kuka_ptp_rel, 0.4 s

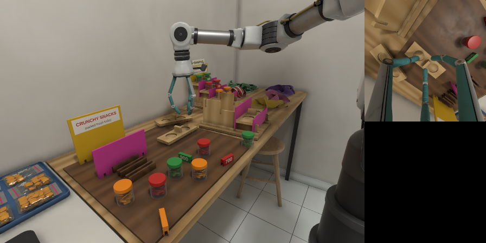R joints 68 39 -67 85 -110 97 119, 568 -169 120, 0 -2 -100, -22 98 -2, 38, tips 0 -25 200, 22 12 200, -22 13 200. Torso joints 412. Base. Camera 73 414 370, 62 -70 -36, -76 -65 -6

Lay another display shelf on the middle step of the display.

PTP_REL {A1 -1.04, A2 -4.40, A3 -0.53, A4 -5.21, A5 -2.47, A6 -1.69, A7 6.65}
